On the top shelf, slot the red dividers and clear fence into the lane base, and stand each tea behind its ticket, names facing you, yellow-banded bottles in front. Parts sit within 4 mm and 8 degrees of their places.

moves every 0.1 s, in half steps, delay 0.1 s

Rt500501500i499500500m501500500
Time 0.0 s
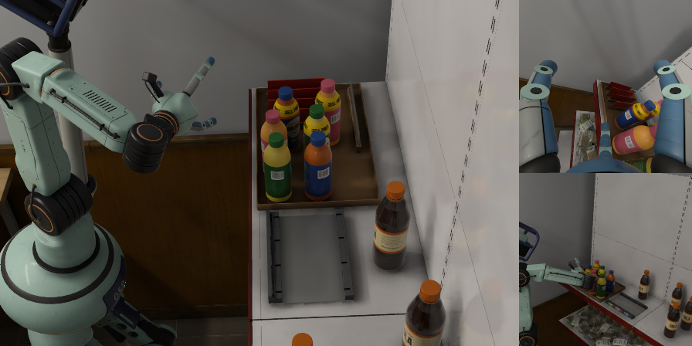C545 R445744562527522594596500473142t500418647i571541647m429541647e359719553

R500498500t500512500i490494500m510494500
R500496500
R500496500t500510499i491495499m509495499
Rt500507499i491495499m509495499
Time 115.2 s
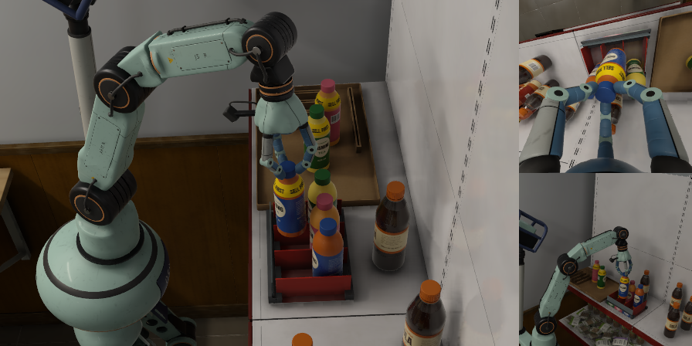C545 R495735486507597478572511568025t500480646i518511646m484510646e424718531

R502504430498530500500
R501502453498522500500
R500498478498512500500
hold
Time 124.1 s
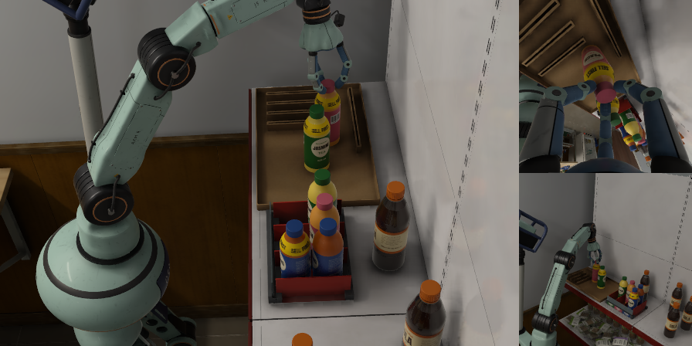C545 R519754576514596474545471415030t500476647i521512646m481511647e435724562

Rm506497499
Rt500509496i489494495m512493494
Rt500517493i480489489m519489489
Rt500520491i476487486m522487486
R500492500i477487487
R500480500502500502500
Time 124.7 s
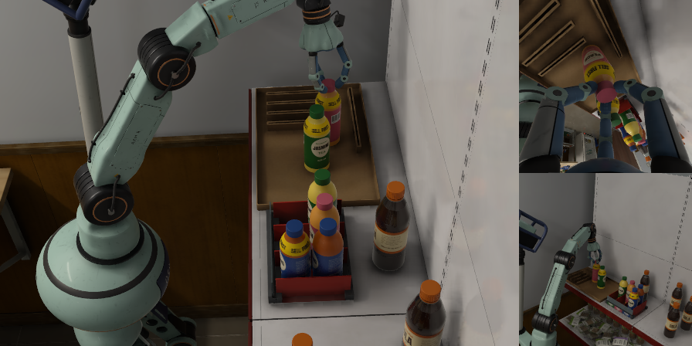C545 R519754577514596475545471415025t500478646i519511646m484509646e435724562

R495468497507496503500t500519491i477486486m523487485
R484462493507490505500t500518491i478487487m521488486
R465452487505480503500t500520490i475485485m524486484
R445446478502468502500t500523488i472484482m526484481
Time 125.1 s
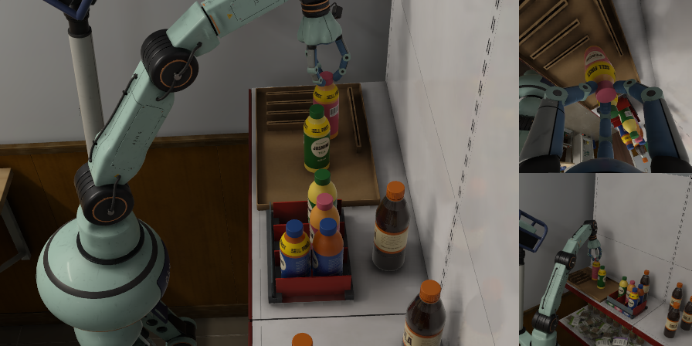C545 R516747575513597479552476418025t500478646i519510646m484509646e434723560

R434448474502462500500t500525486i470482479m529483478
R440458475500466500500
R453468477500472500500m529484479
R468480482500478502500
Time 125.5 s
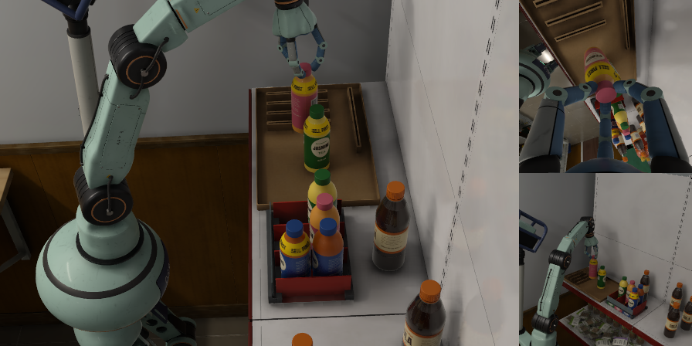C545 R503738570518597484571476434025t500478646i519510646m484509646e419715554

R474486481500480502500
R470488471500476500500
R469488465500476500500
R476492470500480500500
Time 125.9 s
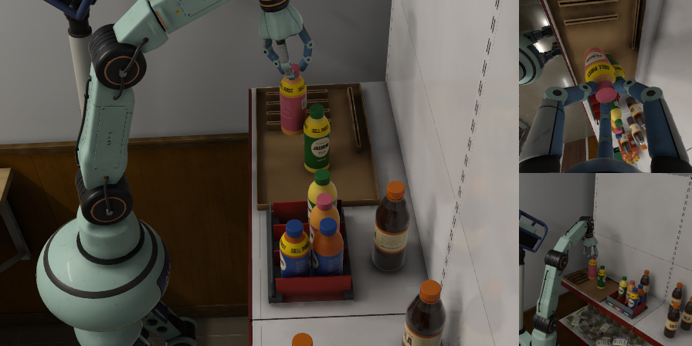C545 R497735564520597487581476447025t500478646i519510646m484509646e410712550

R484496471500480500500
R486498462500476500500
R487498458500476500500
R493496463500480500500
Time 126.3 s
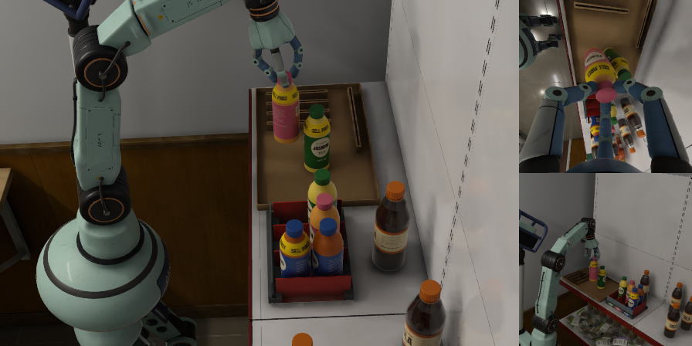C545 R494735557522597491589476461025t500478646i519510646m485509646e403711547

R497496464500480500500
R502498457498476500500m528483480
R500498439498468500500
R500498416500456500500
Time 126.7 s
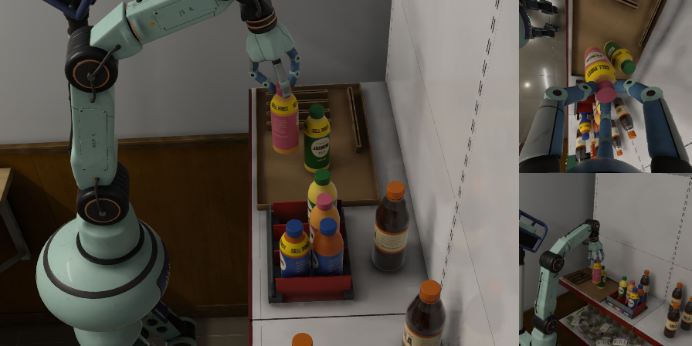C545 R494735547523597495595476479025t500478646i519510646m484509646e401710546

R498498398500446500500
R501498392500442500500
R502498389500440500500
R502500389498438500500
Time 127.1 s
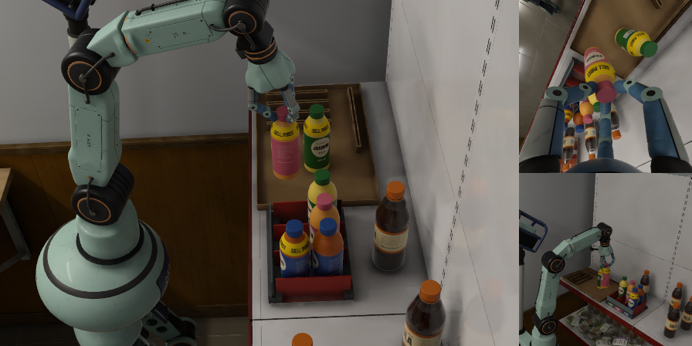C545 R494735524523597506595476520025t500478646i519510646m484509646e405711543

R501500394498442500500
R501500394498448500500
R502502400498456500500
R502504410500464500500
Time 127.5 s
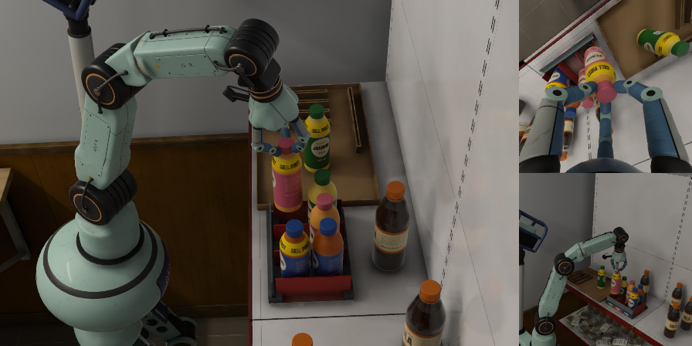C545 R495735502519597514580476555025t500478646i519510646m484509646e417715533

R503504424500472500500
R501502443498480500500
R500502467498488500500
R500500488
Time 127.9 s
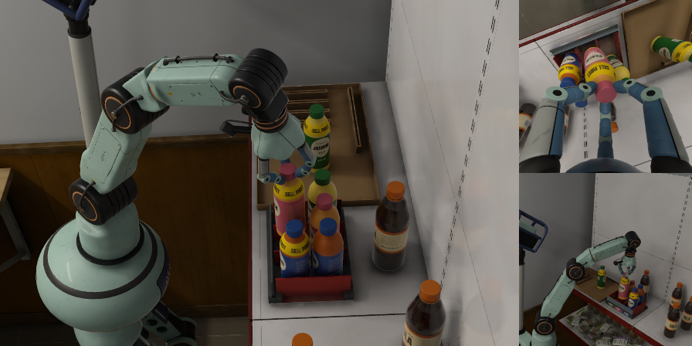C545 R495736489517597517570476567025t500478646i519510646m484509646e425720523

hold
R500498502500500500500i470481479
hold
R502502500500502500500
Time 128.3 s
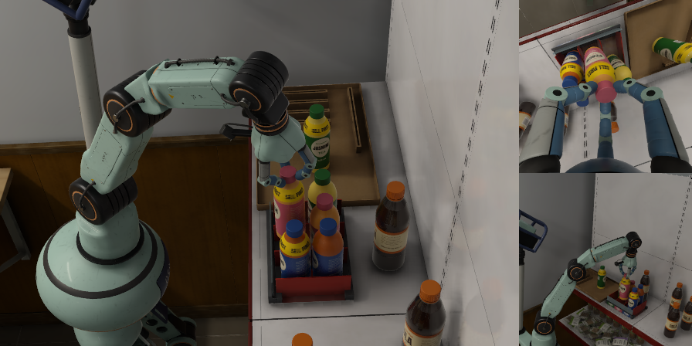C545 R496736489517597517570476568025t500478646i519510646m484509646e425720522

R507510496500506500500
R507516496498506500500
R504518497
R500520500500502500500
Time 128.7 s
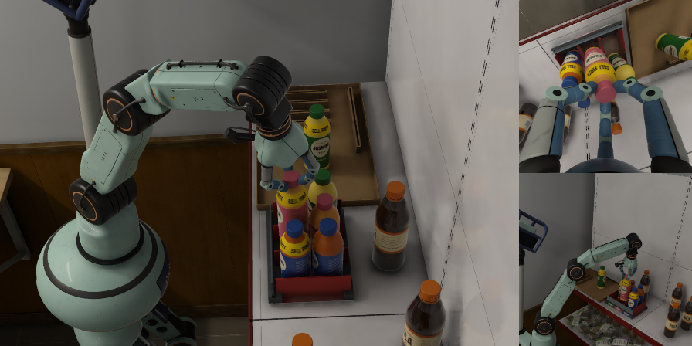C545 R497740488517597515572477565025t500478646i519510646m484509646e424719523

R502526500
R504532499
R504536499
R502532500
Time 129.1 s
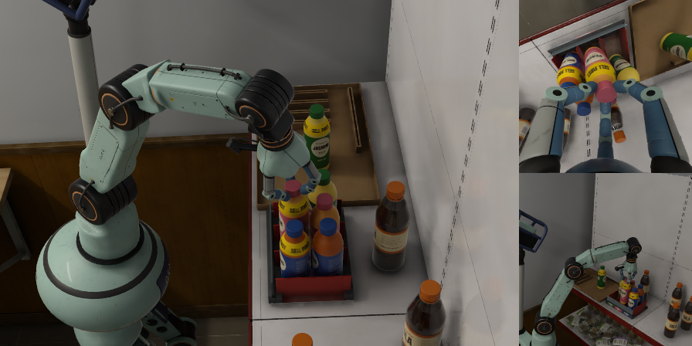C545 R498747488517597516572477565025t500478646i519510646m484509646e422718526

R498526500
R498522500t501525486i470481478m527483480
R498518498
R498514498
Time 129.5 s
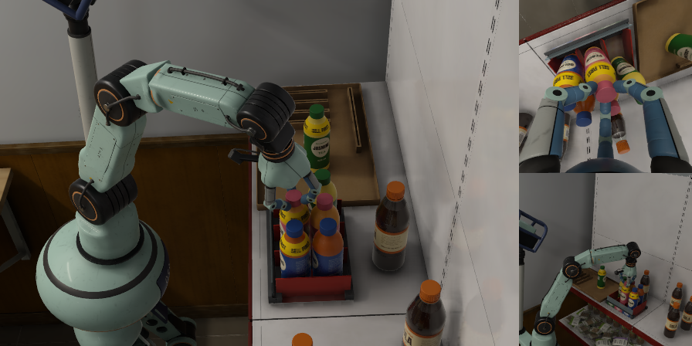C545 R498753488517597516572477565025t500478646i519510646m484509646e420717527

R500512500
R498510500
hold
R500502500
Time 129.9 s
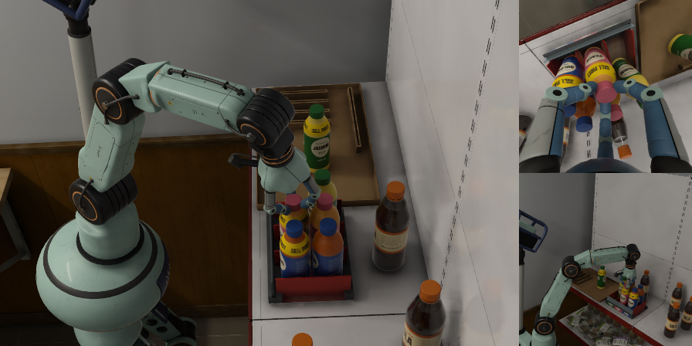C545 R497754488517597515572477565025t500478646i519510646m484509646e420717528

hold
hold
R500498500
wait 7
R500500500t501518491i478486486m519487488
Rt500506498i493495497m506496497
Rt500499500i501500500m499501500
Rt500497500i503502500m497502500
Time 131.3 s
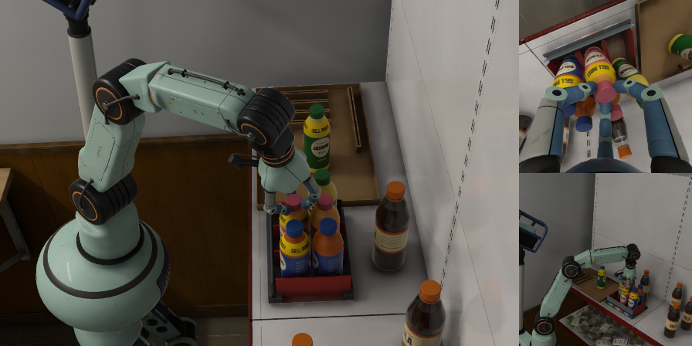C545 R498754488517597515572477565027t500477646i520511646m483510646e420717528

Rt500496500i504502500m497502500
hold
Rt500499500i501501500
Rt500499500i501501500m496502500
Rm496503500
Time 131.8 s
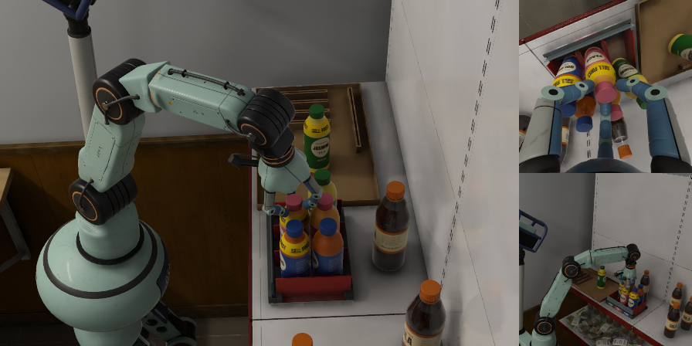C545 R498754488517597516572477565035t500473646i524513646m480511646e420717528

Rt500499500i501501500m496502500
Rt500499500
hold
hold
R500486500t500497500i502502500m497502500
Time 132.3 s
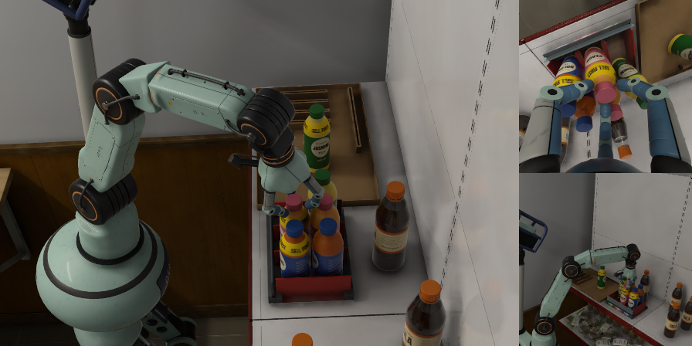C545 R498754488517597516572477565040t500472646i524514646m476514646e420717528

R500472500
R501466504500496500500
R502466512498492498500
R505476527495480497500
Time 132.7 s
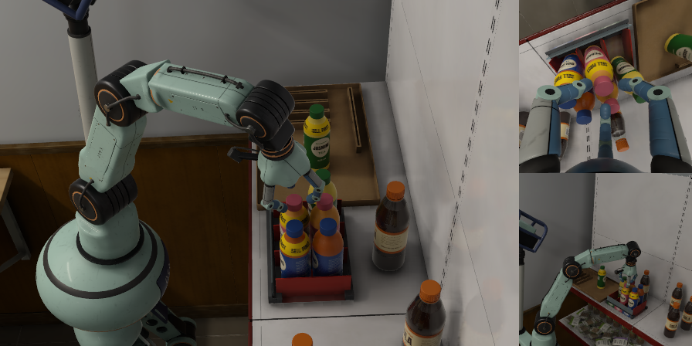C545 R498748489517597515571477566045t500469646i526515646m473515646e421717527

R509488545493466495500
R514494562490450492500
R518494578488438490500
R517496584485434489500
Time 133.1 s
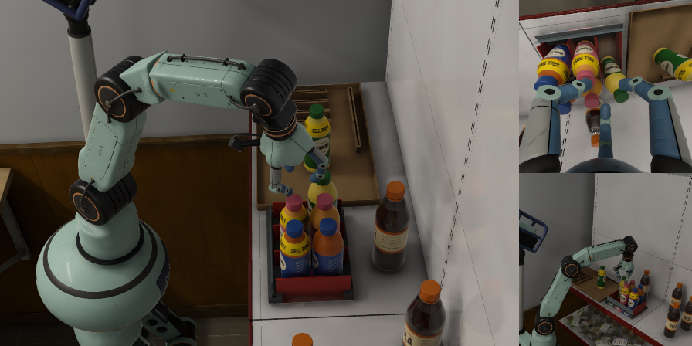C545 R500746499517597514547479586045t500469646i526515646m473516646e419716532

R517498586485432487500
R517500586485430487500
R519500584485430489500
R520498588485430487500
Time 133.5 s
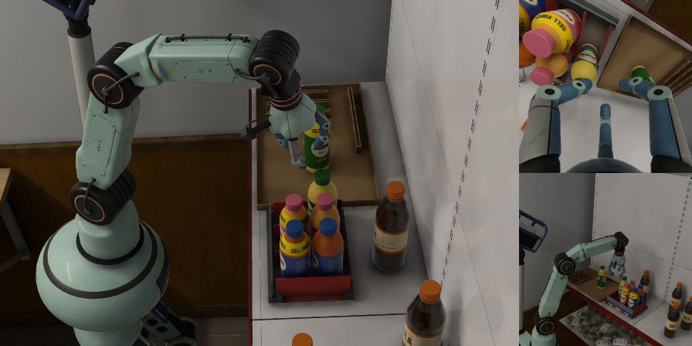C545 R504745518519597512496489599046t500469646i526515646m473516646e415714539

R520500592487432486500
R519500594487430486500
R519502594487430486500
R517506586487436486500
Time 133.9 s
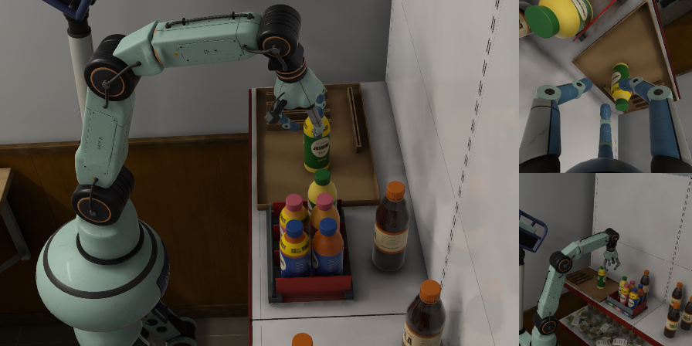C545 R508745538522597512446502584046t500469646i526515646m473516646e413713543

R515510576487444488500
R511508557492456489500
R509506537495470493500
R504504520497484496500
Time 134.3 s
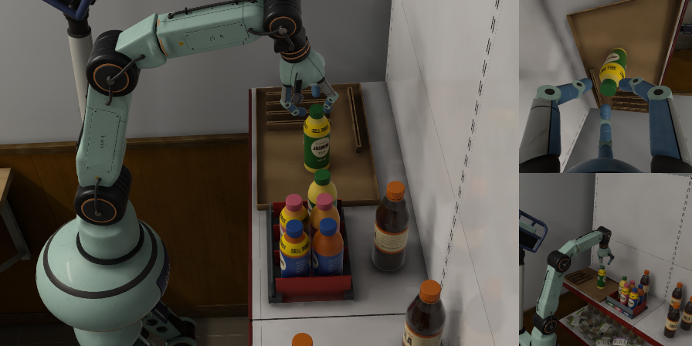C545 R511747553526596513419514558046t500469646i526515646m473516646e412713545

hold
R500500500502500500500
hold
hold
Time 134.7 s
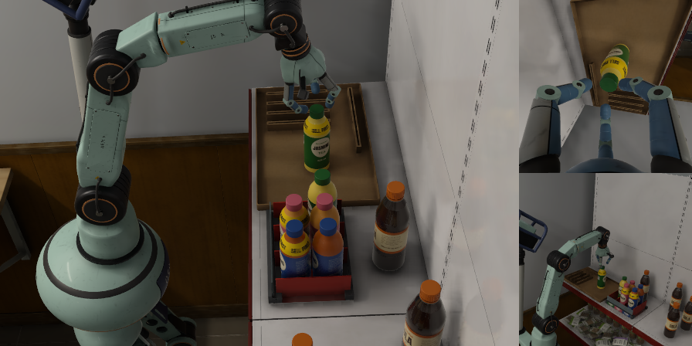C545 R511747554526596513417515554046t500469646i526515646m473516646e412713545

R500508502
R501518504
R501524504
R500526502
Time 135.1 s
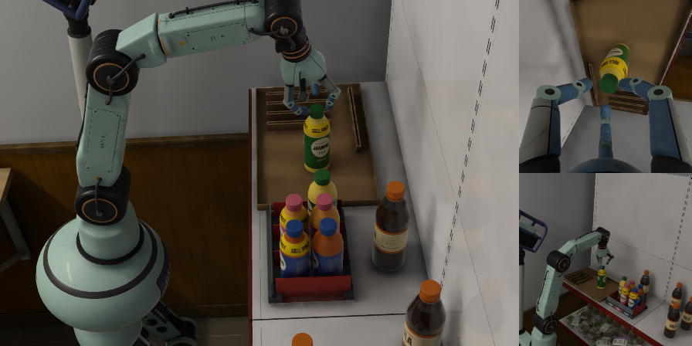C545 R511750555526596514417515554046t500469646i526515646m473516646e412712546

R500522500
R500520500
R500512500
hold
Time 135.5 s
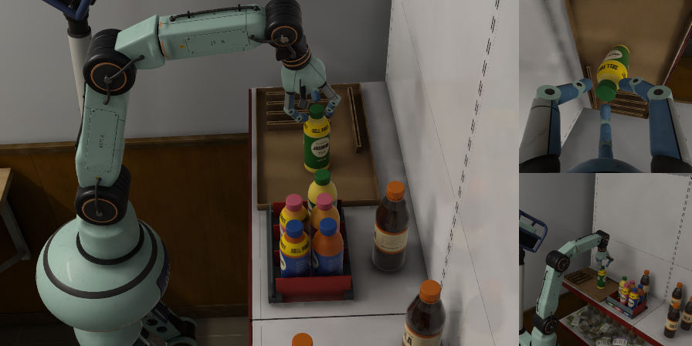C545 R511755555526596514417515554046t500469646i526515646m473516646e411712546

hold
Rt500504500i497498500m504498500
hold
Rt500504500i497498500
Rt500504500i497498500m504498500
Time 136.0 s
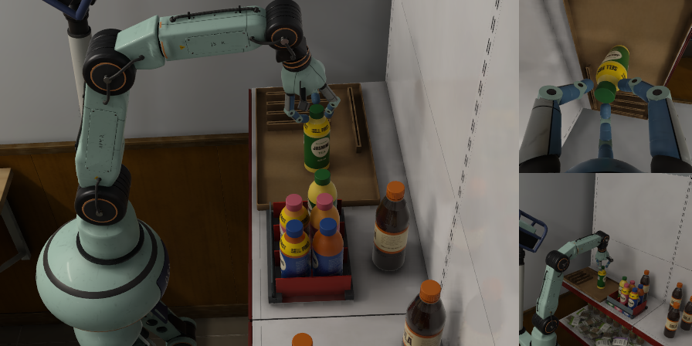C545 R511755555526596514417515554039t500473646i524514646m476514646e411712546

Rt500504500i497498500m503498500
Rt500504500i497498500m503498500
Rt500504500i497498500m504498500
Rt500499500i496498500
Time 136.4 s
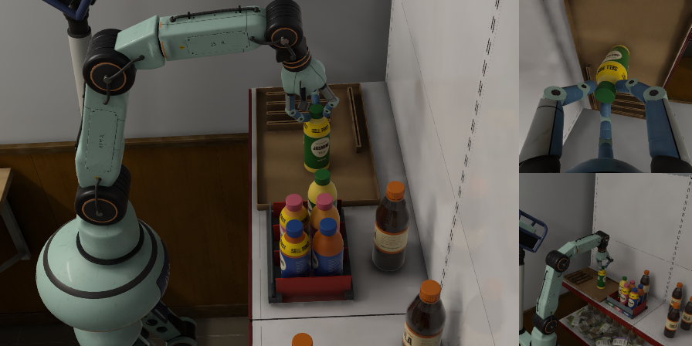C545 R511755555526596514417515554032t500477646i521512646m479512646e411712546

Ri501500500m504498500
Rm504498500
Rt500510497i488493495m511494495
Rt500519492i478488488m520488488
R500494500500500502500t500517493i479488489
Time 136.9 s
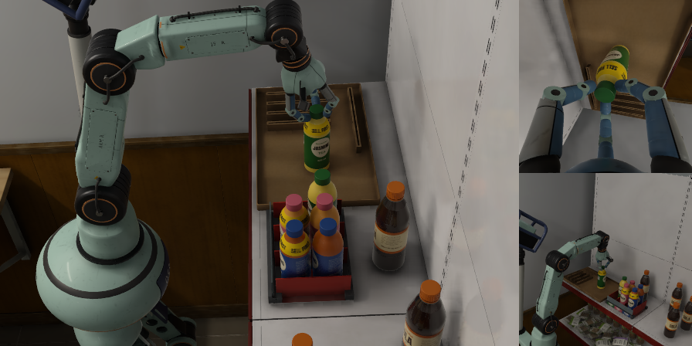C545 R511755555526596514417515554027t500478646i520511646m483510646e411712546

R500482500499500504500t500518492i477487487m521488487
R499470494497508507500t500519491i476486486m522487485
R495462485497520507500t500521489i473484483m525485483
R488458470497538505500t500523488i470482480m527484480
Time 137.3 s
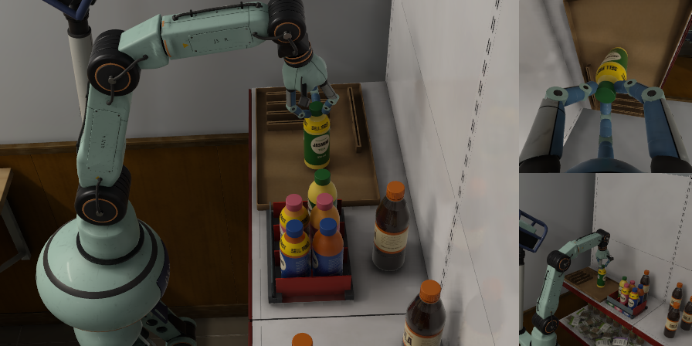C545 R511751554523597511419512558025t500479646i519511646m484510646e414713546

R480460453498558502500t500524487i469482479m529483479
R476458442500572500500
R475458438500576500500
R477460437498576500500
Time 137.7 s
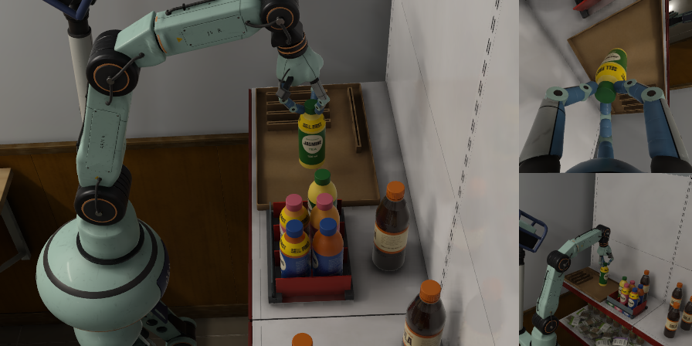C545 R507742543524597501452511587025t500479646i519511646m484510645e411712545

R480466439498576500500
R482474449498566500500
R483482456500552500500
R487492466500542502500
